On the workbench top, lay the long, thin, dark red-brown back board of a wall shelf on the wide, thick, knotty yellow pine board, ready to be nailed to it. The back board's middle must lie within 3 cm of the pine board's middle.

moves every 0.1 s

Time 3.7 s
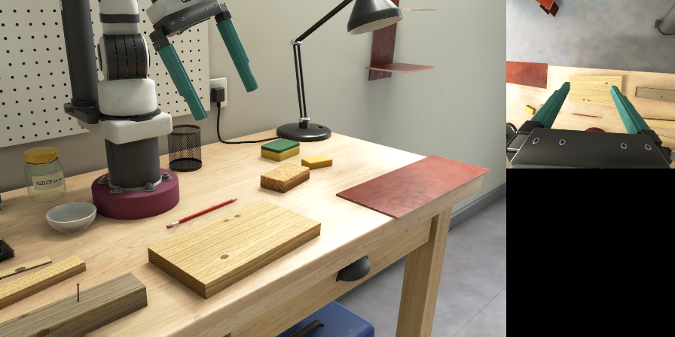C521 R488534398542591495429529436080

hold
R507502507501499499500
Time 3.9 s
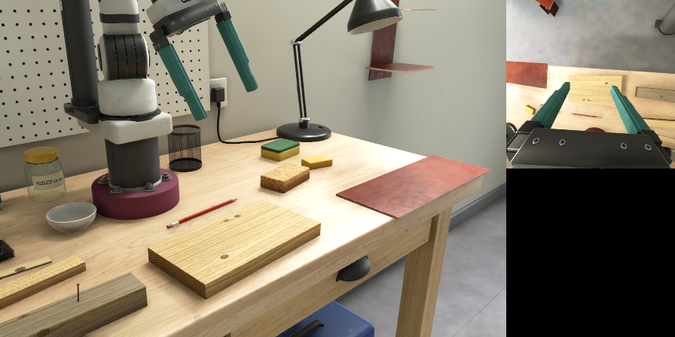C521 R488534398542591495429530436080

R518506517503497498500
R528509527504494498500
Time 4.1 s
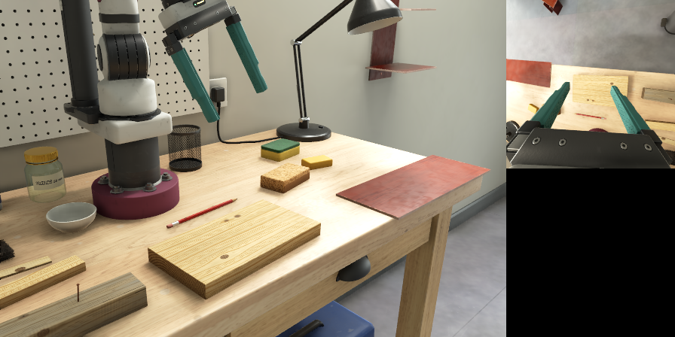C521 R493535402543590499431532435080

R534511533505493498500
R537513537506492498500
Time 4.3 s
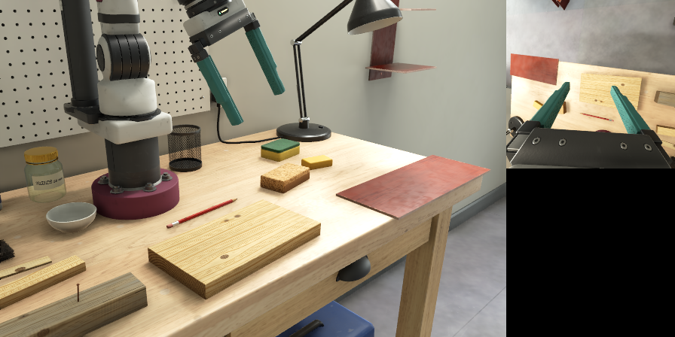C521 R500538410544590504435535432080

R538514538507492498500
R538514537507492498500
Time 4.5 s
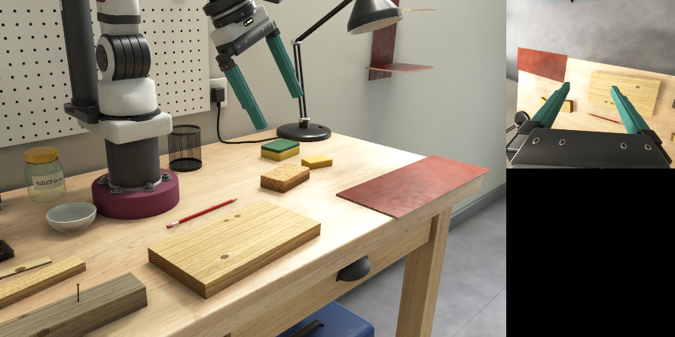C521 R508541418544589511439538430080

R537514537507492498500
R537514537506492499500
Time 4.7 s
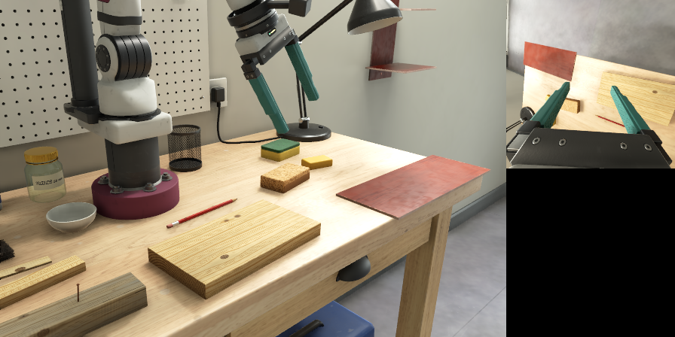C521 R514543424544589516443541429080

R537515537506493500500
R537516536506494500500
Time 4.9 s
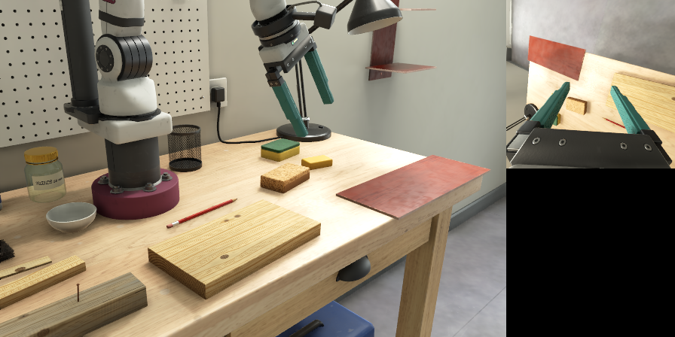C521 R524547434541588523447544428080

R536517536506494499500
R536518536505495499500
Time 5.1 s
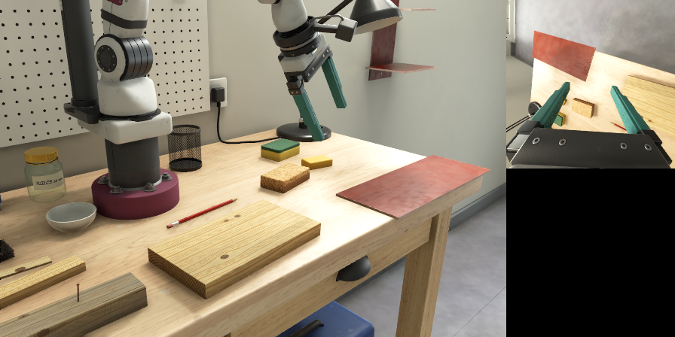C521 R531551441540587528450546427080

R536518535505497500500
R536519534505498500500
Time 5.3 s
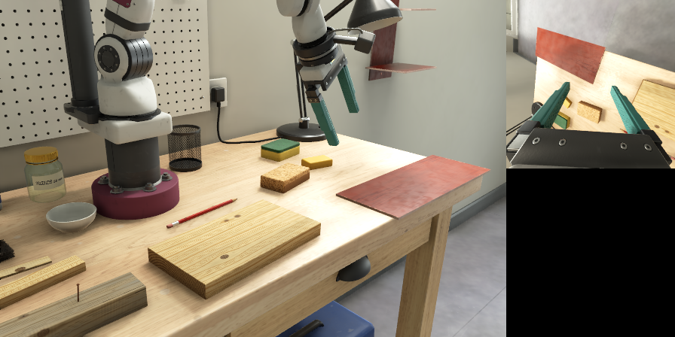C521 R537554447539587530451548427080

R536521533504499500500
R535524532504501500500
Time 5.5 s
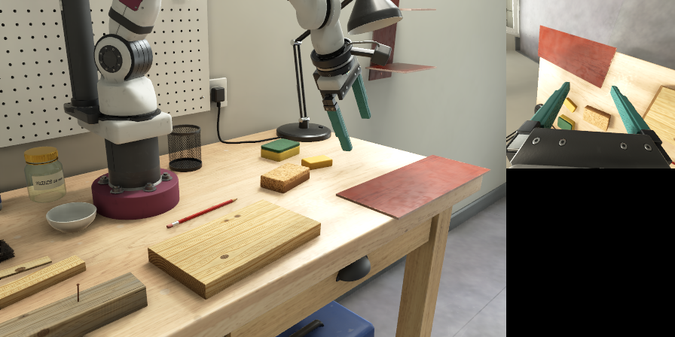C521 R546560456538586534451549428080

R534526532504502500500
R533528530504504500500
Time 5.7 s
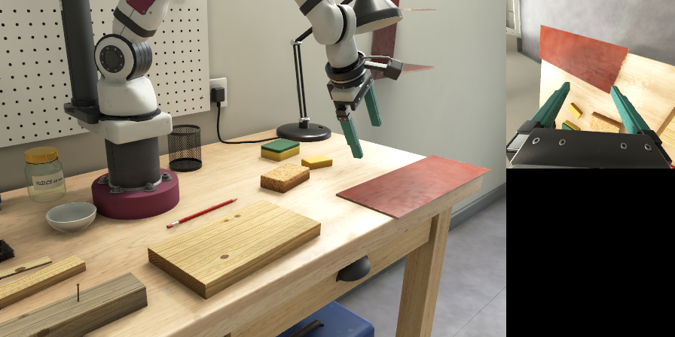C521 R551565461537586535449550430080

R531531528504505501500
R528534525503507501500
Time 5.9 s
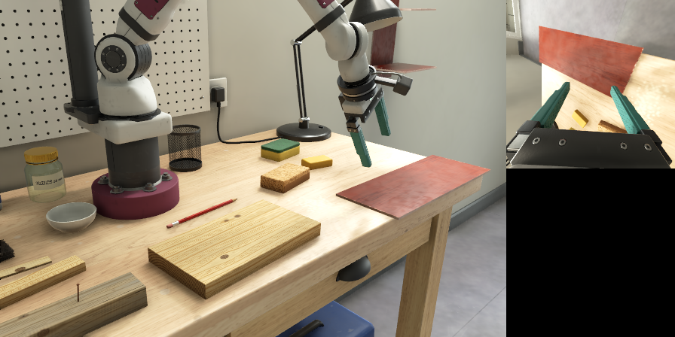C521 R559573468537585536445552434080

R523535521503509502500
R517533515503509502500
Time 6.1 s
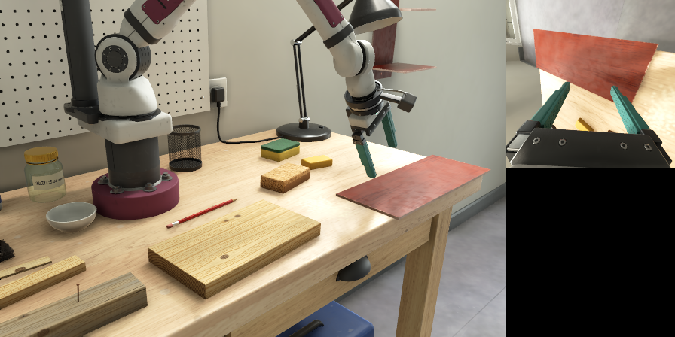C521 R564581473538586535440552439080

R511527509502507502500
R506518504501505501500
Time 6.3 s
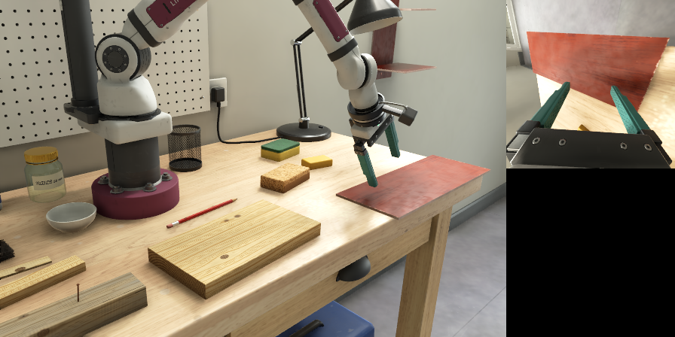C521 R566586474538586534437551442080

hold
R500501501500501500500
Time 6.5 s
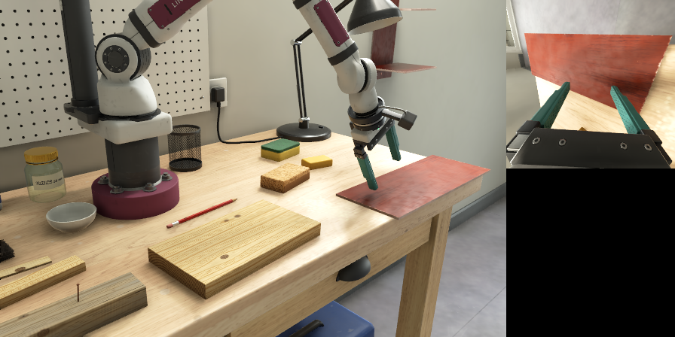C521 R566587474538586534436551443080

R500500500
hold
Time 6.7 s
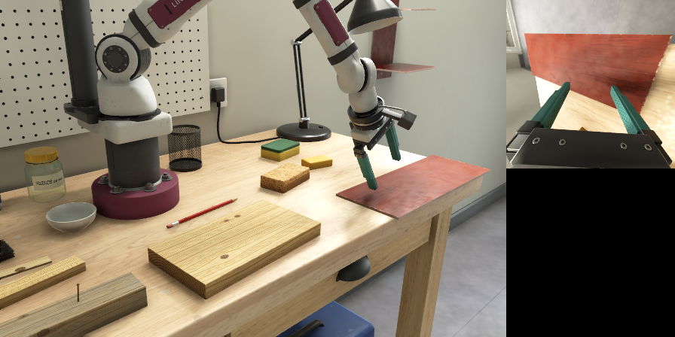C521 R566587474538586534436551443080

R500502500
R500506500
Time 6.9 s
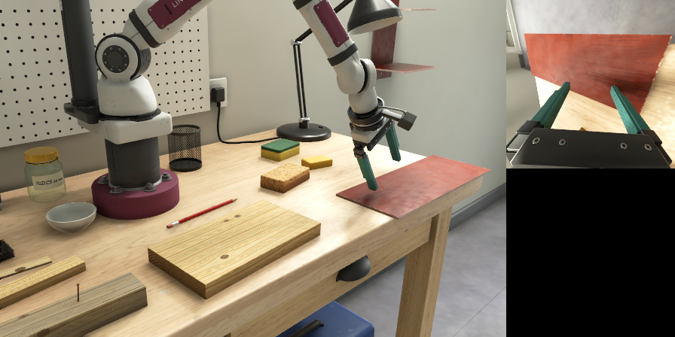C521 R566587474538586534436551443080

R500508500
R500507500
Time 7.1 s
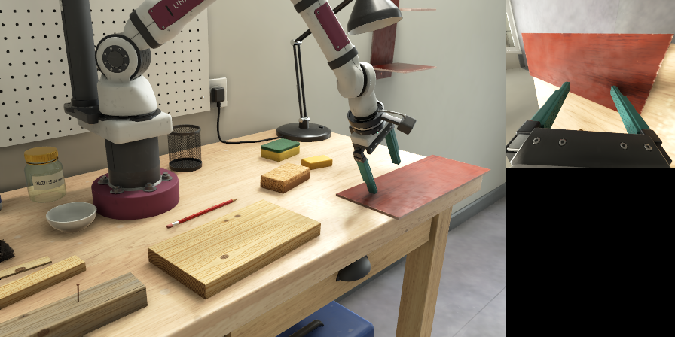C521 R566589474538586534436551443080

R502505498500499500500
R506503494500497500500
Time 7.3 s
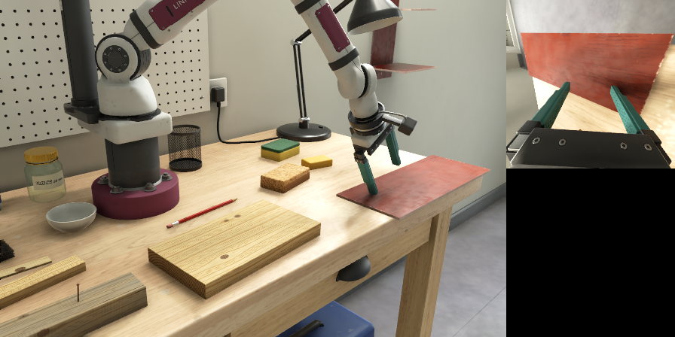C521 R566589474538586534436551442079

R510503489500495500500
R512503487501494499500
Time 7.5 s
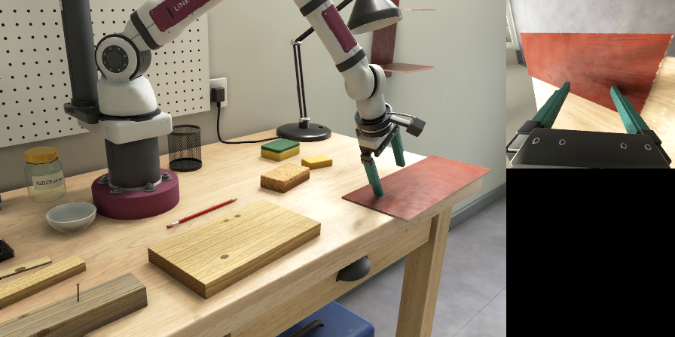C521 R569589471536586536438551440079

R512503487501494499500
R511503488500495499500
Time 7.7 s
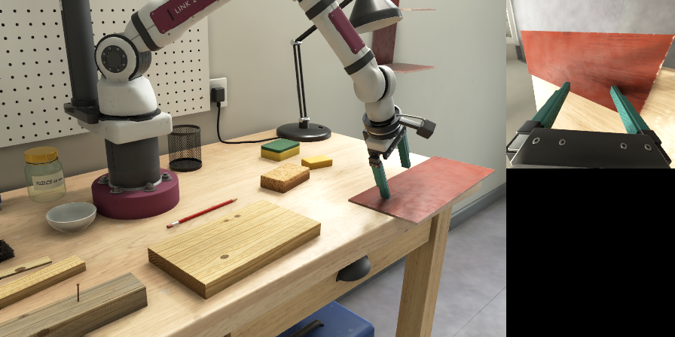C521 R571589468535586537441551437079

R508503491500497500500
R504503496
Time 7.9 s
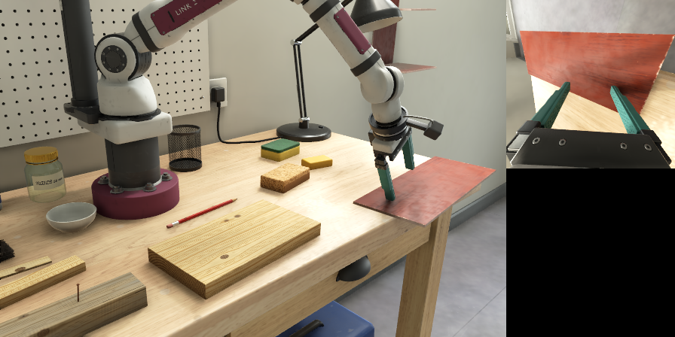C521 R572589467534586538442551436079

hold
hold
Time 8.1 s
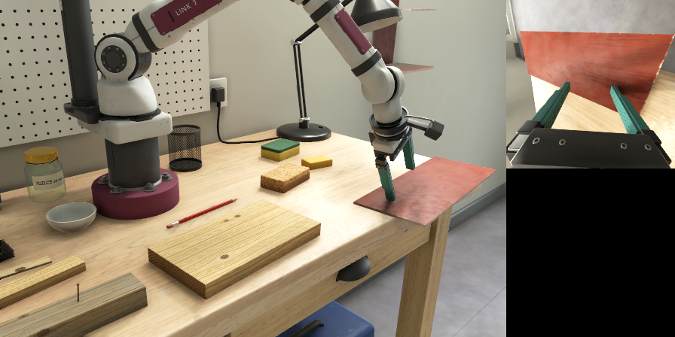C521 R572589467534586538442551436079

R500494495503500496500
R499485490506500493500
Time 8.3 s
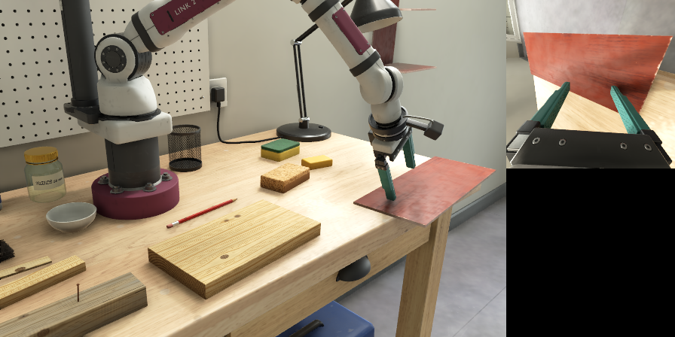C521 R572589466535585539443553437080

R497483483509500492500
R494487477510500491500
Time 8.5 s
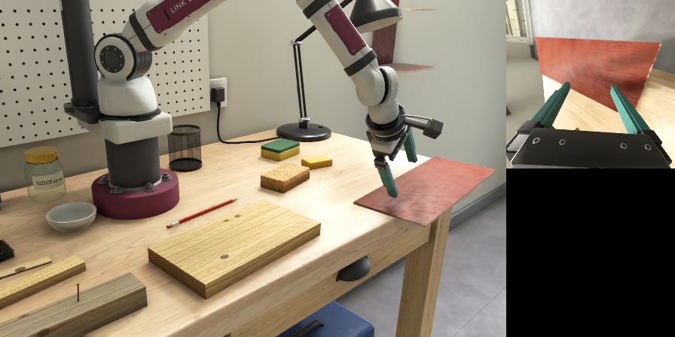C521 R571584462541579546447562442080

R493492472511500489500
R494495469512500488500
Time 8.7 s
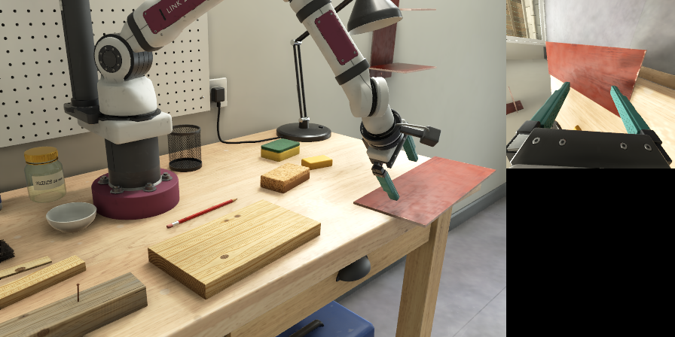C521 R570583457546573551451568446080

R493497468512501488500
R492497468512501489500
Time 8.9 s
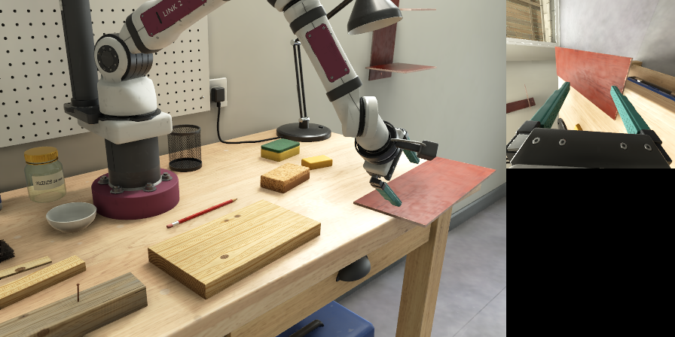C521 R568582448554561558458579455080

R493498469511500490500
R493499471510500490500
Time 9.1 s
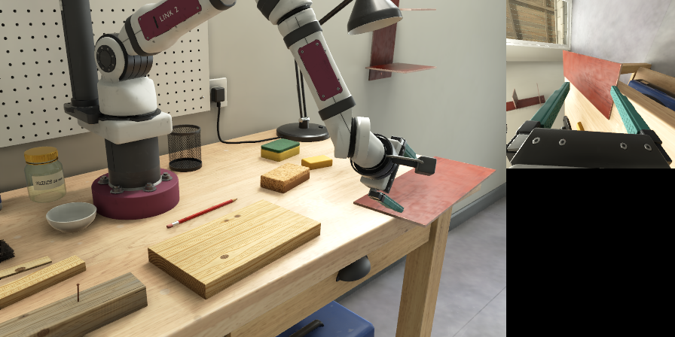C521 R567581442558552563465585462080

R494500476509500492500
R496499482507500494500
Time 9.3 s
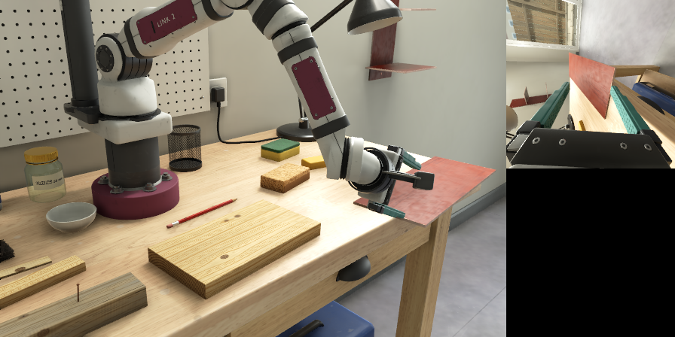C521 R566581437561545566469589468080

R498500490503500496500
hold
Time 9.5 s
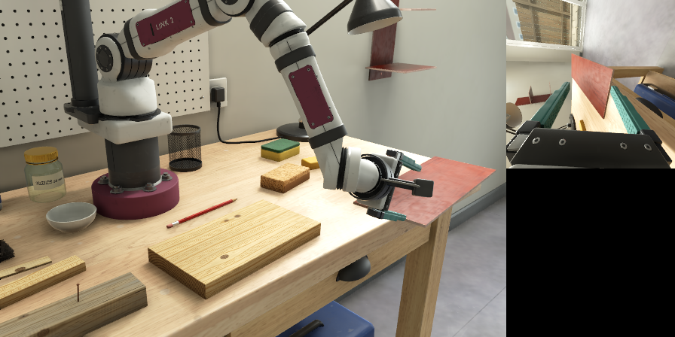C521 R565581435562542566471591469080

R500500500500500500500
hold
R500501501
R502511503
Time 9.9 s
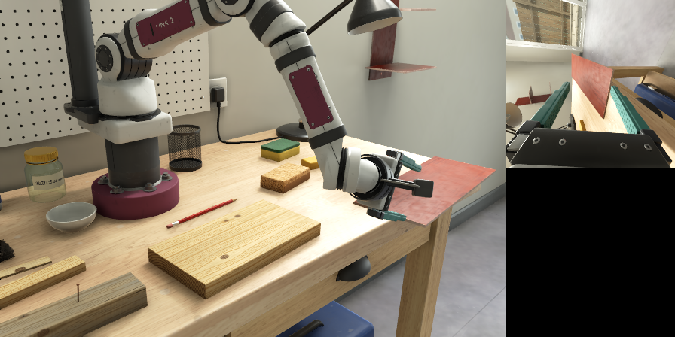C521 R565581435562542566471591469080

R505521505
R510525510500501501500
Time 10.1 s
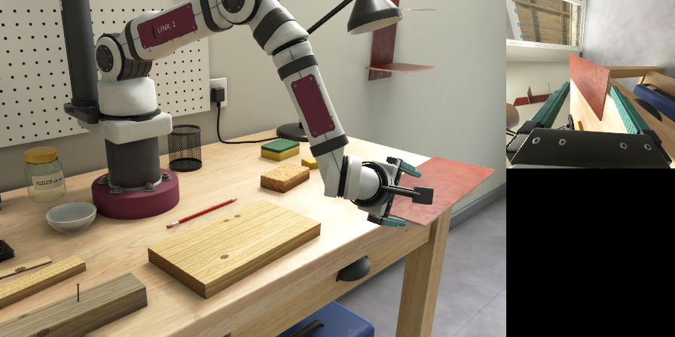C521 R566584436562542567472591469080

R514523515
R518517519
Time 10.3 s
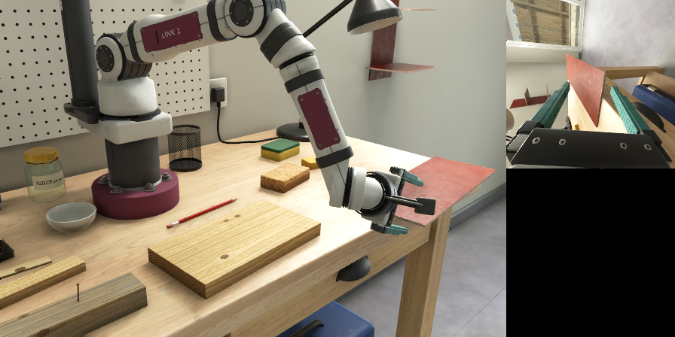C521 R569591439562542566471591469080

R520512520
R518508518
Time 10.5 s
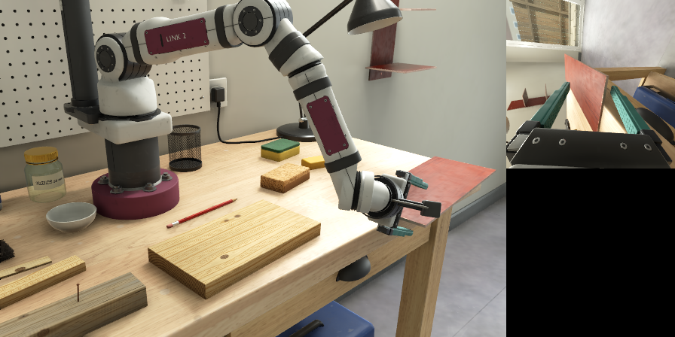C521 R574593444562543566471590469080

R514505515
R508502508
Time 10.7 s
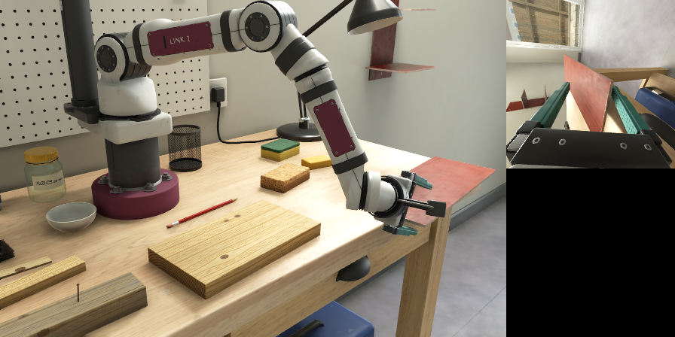C521 R576594446562543566470590469080

hold
hold
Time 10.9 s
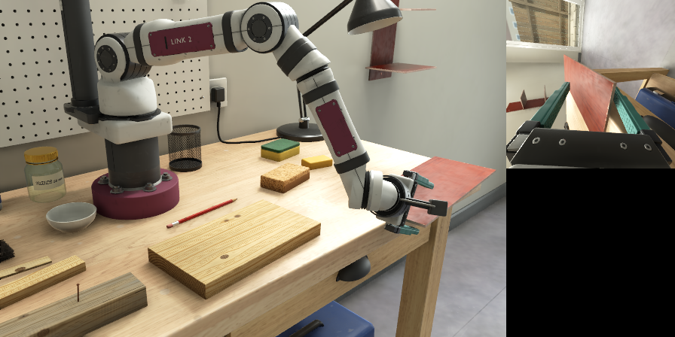C521 R577595448562543566470590469080

R500500500
R500499500501500499460
R500494500504500496460
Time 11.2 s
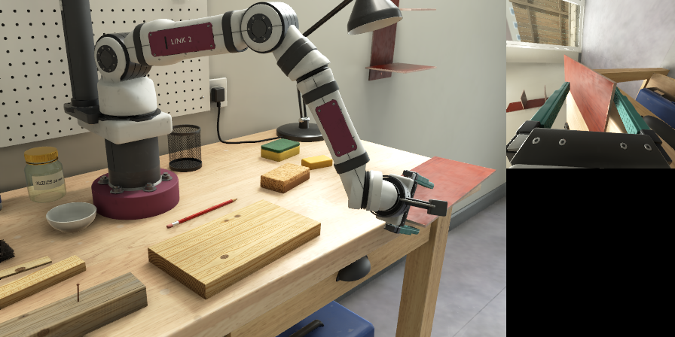C521 R577595448562542566471591470080

R499488499507500493460
R499485498509500491460
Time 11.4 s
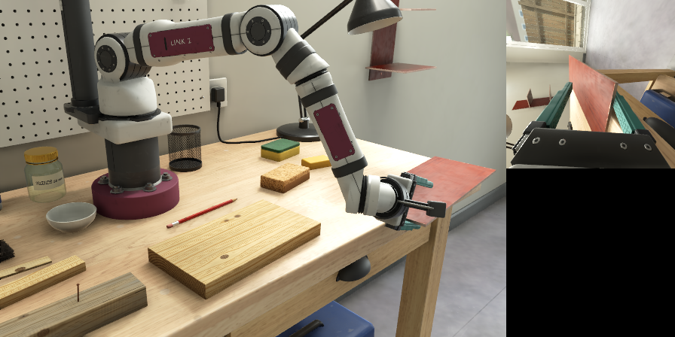C521 R577592448564536568475593474063

R499484498510500490460
R499485498509500491460
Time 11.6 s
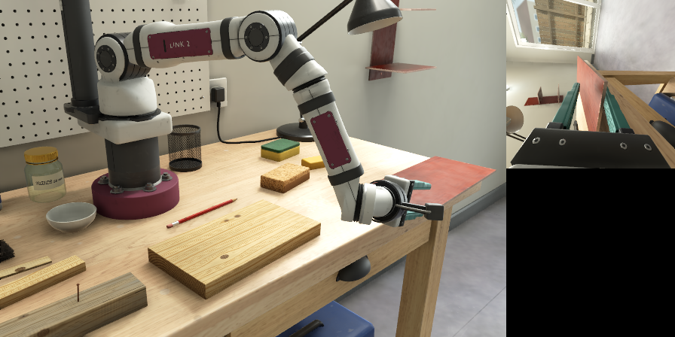C521 R577589447566526570482597481034

R499487498507500493466
R499491499506500495500
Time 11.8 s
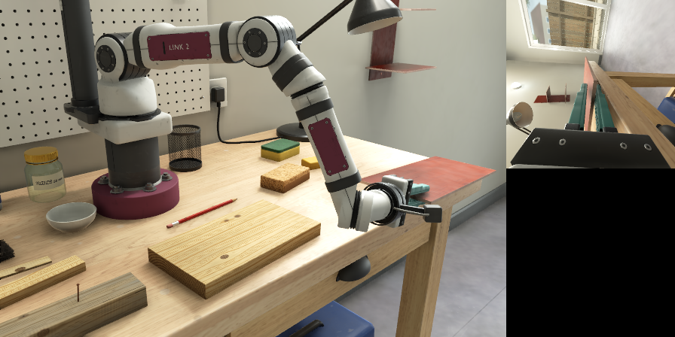C521 R577586447567519572487598487008

R499494499504500496500
R498494499
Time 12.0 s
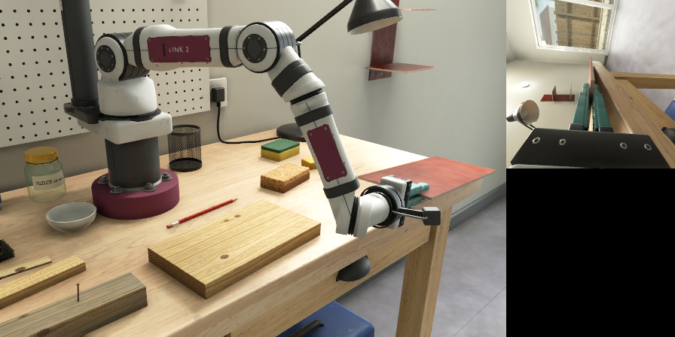C521 R577585447568514572490599490005

R498488498500500499500
R497480497502500499500
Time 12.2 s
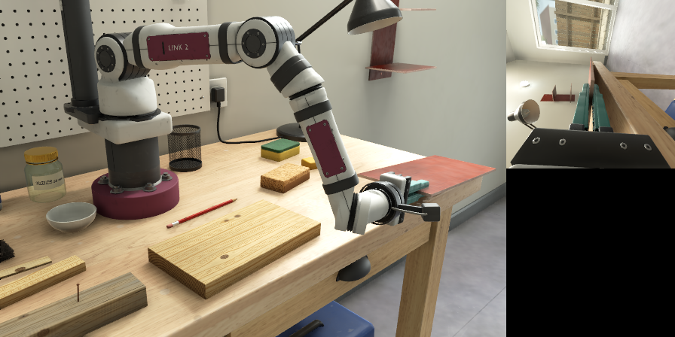C521 R576583446568514572491599490005

R497473496503500498500
R497474496
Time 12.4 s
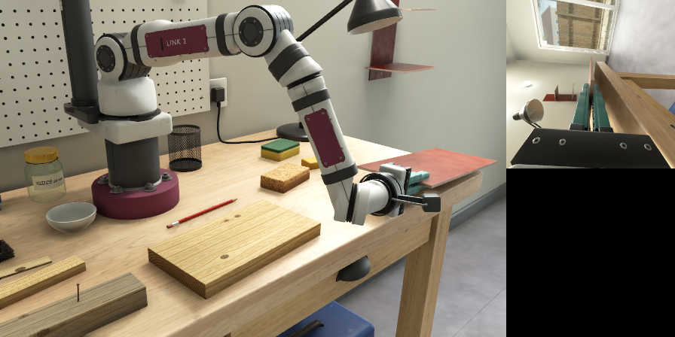C521 R575577445568513572491599491005

R497480497502500498500
R498488498
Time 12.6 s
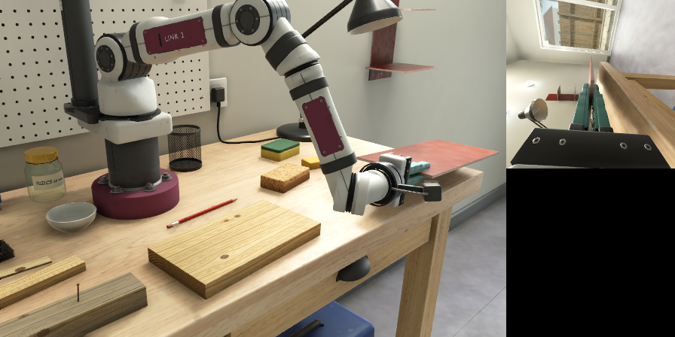C521 R575573445568512572492599491005

hold
hold
